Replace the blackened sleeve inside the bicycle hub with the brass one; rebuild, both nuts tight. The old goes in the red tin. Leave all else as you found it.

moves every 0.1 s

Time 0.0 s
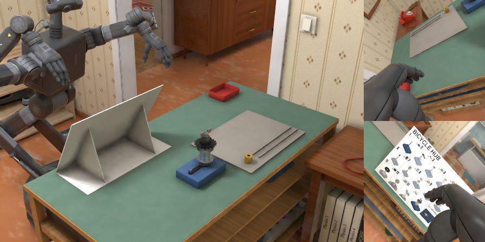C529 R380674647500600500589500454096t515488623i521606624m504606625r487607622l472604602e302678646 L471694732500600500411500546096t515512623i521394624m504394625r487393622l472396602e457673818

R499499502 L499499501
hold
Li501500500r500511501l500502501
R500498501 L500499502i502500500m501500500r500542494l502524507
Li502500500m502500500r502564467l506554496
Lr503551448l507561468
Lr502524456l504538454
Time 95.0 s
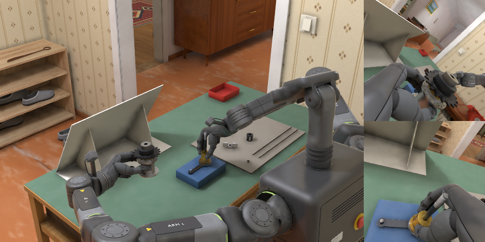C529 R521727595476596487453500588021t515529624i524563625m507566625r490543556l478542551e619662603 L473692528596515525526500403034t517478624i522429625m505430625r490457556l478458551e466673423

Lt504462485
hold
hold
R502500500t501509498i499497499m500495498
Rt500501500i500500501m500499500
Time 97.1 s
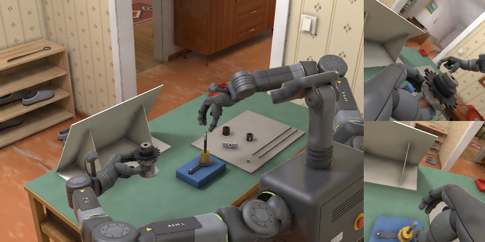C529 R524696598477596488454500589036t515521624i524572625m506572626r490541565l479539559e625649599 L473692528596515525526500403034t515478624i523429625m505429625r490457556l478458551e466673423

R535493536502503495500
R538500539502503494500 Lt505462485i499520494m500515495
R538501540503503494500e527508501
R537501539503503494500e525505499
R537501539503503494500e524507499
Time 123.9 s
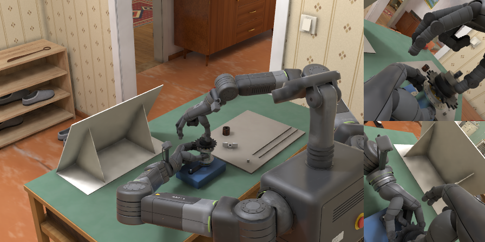C529 R511708594500600500402500520081t519498624i524594626m507594626r490540566l478539560e613659601 L520726595596515525526500403034t516477624i524428626m507429625r490457556l478458551e469695487

R493498491501482500500t495506501
R494498493500481500500t495506501
R494499494500481500500t494506500
R494499495500481500500t493505500
R496499496500482501500e491508500
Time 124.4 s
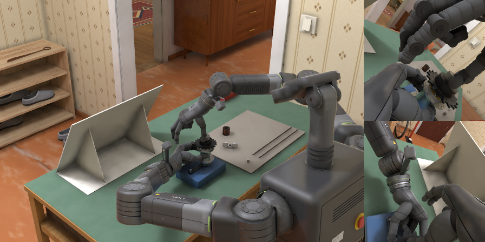C529 R507708590500600500401500487075t518504625i524594626m507594626r490540566l478539560e609664602 L520726595596515525526500403034t516477624i524428626m507429625r490457556l478458551e469695487

R499499498500481501500t492501500
R500499499500481500500t492499500
R501500499500481500500t492496499
R503500499500481500500t494494499
R506500500500481500500t496493499
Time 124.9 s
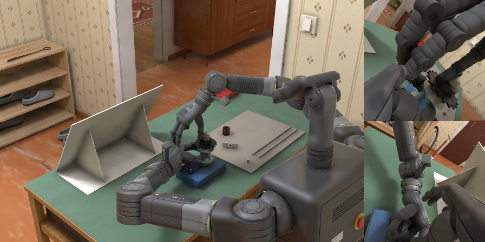C529 R507708589500600500410500457073t512507625i524594626m507594626r490540566l478539560e605669602 L520726595596515525526500403034t516477624i524428626m507429625r490457556l478458551e469695487

R507499500500482500500t497491499
R508499501500481500500t499490499
R510500500500481500500t501488498
R512500499500482500500t503488498e494503499
R513500498500482500500t506488498
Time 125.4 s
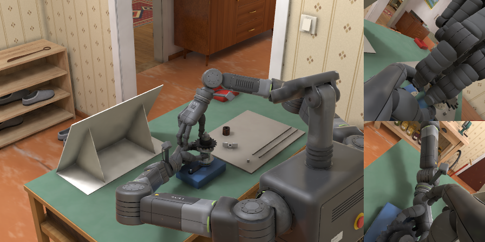C529 R510708589499600500429499430077t508503624i524594626m507594626r490540566l478539560e601673601 L520726595596515525526500403034t516477624i524428626m507429625r490457556l478458551e469695487

R514499498500482499500t508489499
R515499496500482499500t510492499
R515499495500482500500t511497500
R515499494500481500500t511502501 Lt503462485m498517494
R514499493500482499500t510505501
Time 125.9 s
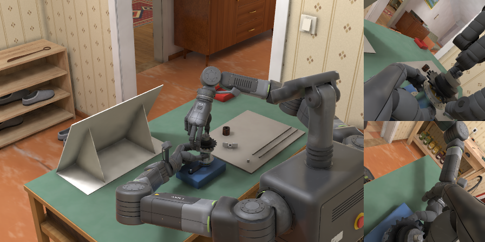C529 R518708587499600500460500408088t515492623i524594626m507594626r490540566l478539560e599675601 L520726595596515525526500403034t516477624i524428626m506429625r490457556l478458551e469695486

R513499492500482499500t508507501e494499497
R512499491500482500500t505508501e493498498
R511498490500481500500t502507501e492499497
R510499490500481499500t498506501
R509498491500481500500t496505501
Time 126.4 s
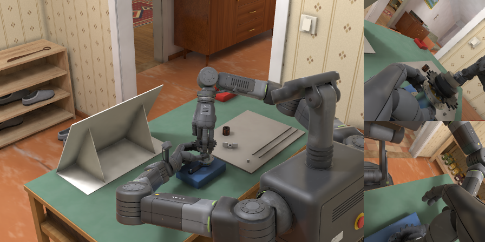C529 R524708584500600500492500400082t523497624i524594626m507594626r490540566l478539560e596675600 L520726595596515525526501403034t516477624i524428626m505429625r490457556l478458551e469695486

R507499492500482500500t494506501
R506499493500482500500t493506501
R505499493500481499500t492506501
R504499495500481500500t490505500
R502499496500480500500t489503500e486493492
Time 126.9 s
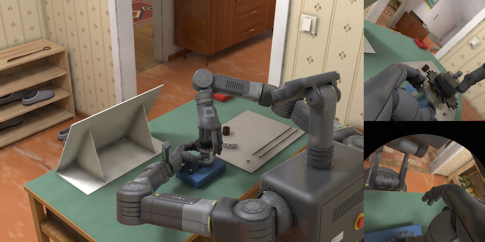C529 R527708581500600500524500403074t521505625i524594626m507594626r490540566l478539560e592675597 L520726595596515525526501403034t516477624i524428626m505429625r490457556l478458551e469695487

R501500498500480500500t488500499e486488491
R501499499500481500500t490496499e487486491
R502499502500482500500t493494499e488485491
R501499504500481500500t496492499e487479488
R501499505501481500500t500493499e487474486
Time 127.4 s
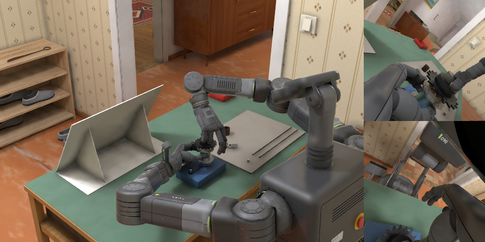C529 R527708582500600500556500417077t509502624i524594626m507594626r490540566l478539560e586667593 L520726595596515525526501403034t516477624i524428626m505429625r490457556l478458551e469695487

R502499505501482500500t502494500e487471484
R503499507500482500500t503496500e487471481 Le501499501
R503499510500482500500t504497500e486474480
R503500511500482500500t505498500e486479480
R503498512500482500500t506499500e488481480 Lt502463485i498520494m500516494
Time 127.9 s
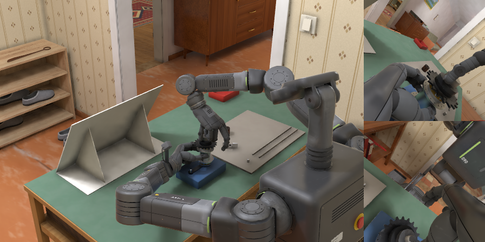C529 R528708586500600499580500441082t510497624i524594626m507594626r490540566l478539560e579653583 L520726595596515525526501403034t516477624i524428626m505429625r490457556l478458551e469695487

R505498512500482500500t507500500e490486484
R506499512501482500500t507500500e493491489
R506499513501483500500t508501501e497494493
R507500511501486500500t509502501e500498499
R507500507501492500500t509503501e502501503
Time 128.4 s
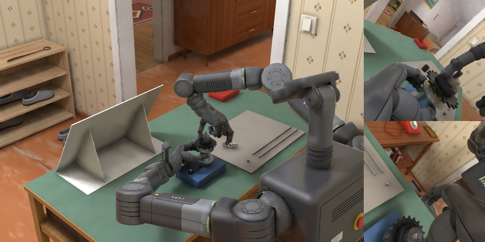C529 R529708592500600500594500466085t512494623i524594626m507594626r490540566l478539560e577647578 L520726595596515525526501403034t516477624i525428626m506429625r490457556l478458551e469695487

R505500503500497500500t508506501
Rt508508501
Rt506509501
Rt504510501
Rt502511502
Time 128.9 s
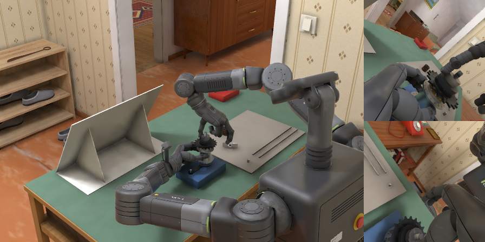C529 R530708593500600500595500469085t519494624i524594626m507594626r490540566l478539560e577647578 L520726595596515525526501403034t516477624i525428626m506429625r490457556l478458551e469695487

Rt500512502
Rt500513502
R504500498500506500500t499515502
R504500497500514499500
R505500496500518499500t499517502
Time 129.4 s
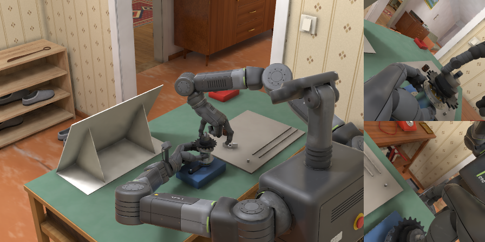C529 R530708592500600501591500458086t517493624i524594626m507594626r490540566l478539560e578648579 L520726595596515525526501403034t516477624i525428626m506429625r490457556l478458551e469695487

R505500496500519500500t499518502
R505500495500519500500e508508512
R505500493499518499500t498518501e509511513
R504500492499519500500t497518501e509512515
R502500491499518500500e511511513
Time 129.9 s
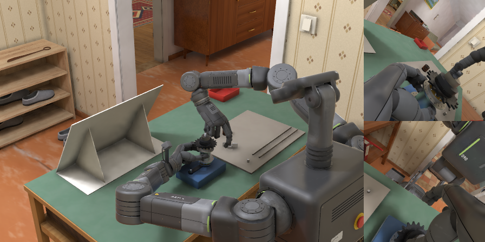C529 R531708591500600501571501429076t520503625i524594626m507594626r490540566l478539560e583651585 L520726595596515525526501403034t516477624i525428625m506429625r490457556l478458551e469695487

R500499490499518500500t494512500e510509511
R499500489499518500500t493508500e511509511
R498500490499518500500t492505500e511510511
R498500490499518500500t492503500e510510511
R496500489500518500500t492501500e510508509
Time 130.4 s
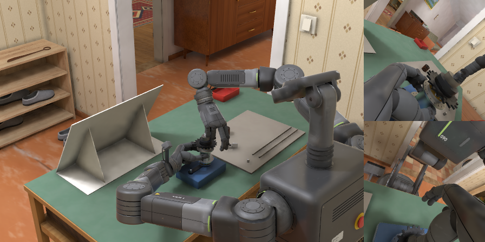C529 R531708587501600501543501410073t517506625i524594626m507594626r490540566l478539560e589655591 L520726595596515525526501403034t516477624i525428625m506429625r490457556l478458551e469695487

R495500489500518501500t492500500e510503507
R494500489499518501500t492499500e510504507
R493500490499518500500t492500499e508507507
R492500490499518500500t492500499e509510508
R491500490499518501500e509510508
